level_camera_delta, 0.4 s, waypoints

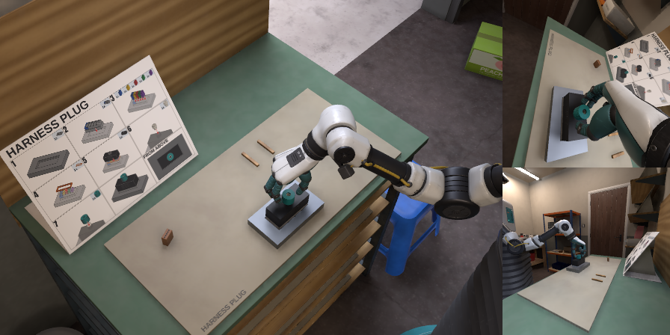R 99 1144 773, 0 100 1, -95 1 -31, 36, tips 15 21 124, 24 73 125, 6 72 125, -10 40 66, -22 40 59. Base. Camera 1247, 1 80 60, 100 -1 0

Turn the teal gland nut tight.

R499500497499402499500t500500500i500500500m500500500r500500500l500500501 B500500500
